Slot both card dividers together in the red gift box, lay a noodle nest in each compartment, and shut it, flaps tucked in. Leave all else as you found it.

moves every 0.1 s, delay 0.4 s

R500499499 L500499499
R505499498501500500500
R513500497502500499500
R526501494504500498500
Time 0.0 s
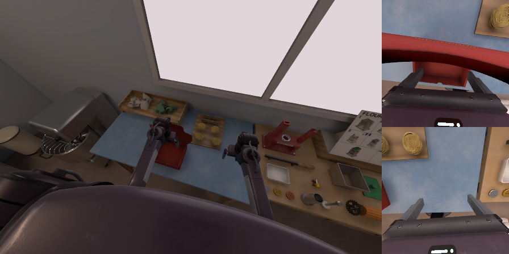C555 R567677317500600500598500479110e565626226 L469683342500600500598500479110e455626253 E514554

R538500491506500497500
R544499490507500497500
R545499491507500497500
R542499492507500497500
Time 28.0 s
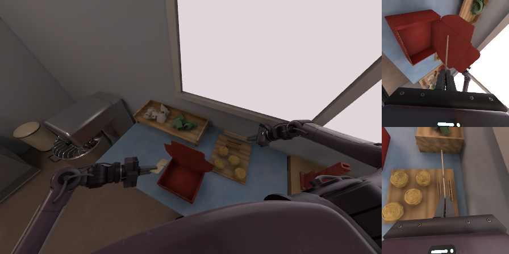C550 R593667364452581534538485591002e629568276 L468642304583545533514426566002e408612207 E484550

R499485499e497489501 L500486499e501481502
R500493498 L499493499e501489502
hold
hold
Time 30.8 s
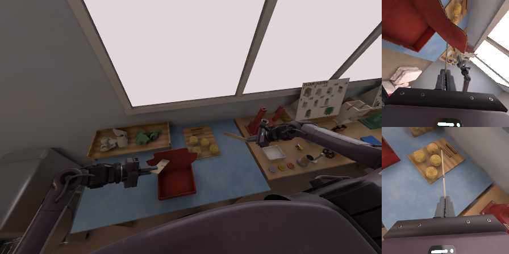C550 R594668364452581534538485591002e629570276 L468644304583545533514426566002e409612207 E484550

hold
hold
hold
hold
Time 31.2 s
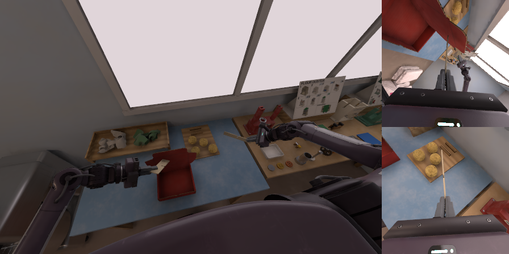C550 R593669363452581534538485591002e628570275 L467644303583545533514426566002e408612206 E484550

hold
R498499486500498500500 L501502495503499504500
R496498472499496500500 L502505491506499509500
R491497458499494500500 L503508487508499512500
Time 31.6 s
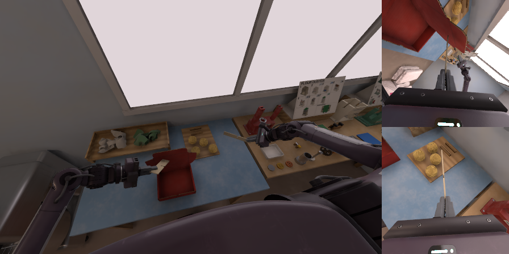C550 R593669364452581534538485591002e629570276 L467644303583545533514426566002e408612207 E484550

R484498447499492500500 L504510486509498513500
R472502446498491500500 L505511488510498514500
R464505454497491501500 L505511490510498515500
R458508464497491501500 L505512491509499515500
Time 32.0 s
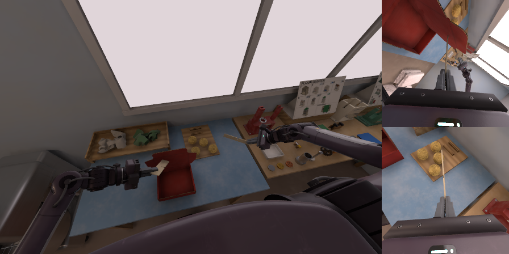C550 R593669358451581532535485592002e630564274 L468645302580549536519424563002e408612203 E484550

R454510471498490500500 L506512491508499515500
R449511480498491500500 L506512492508500515500
R447512486498492500500 L505512494508500516500
R446512489498492500500 L505513495507500516500
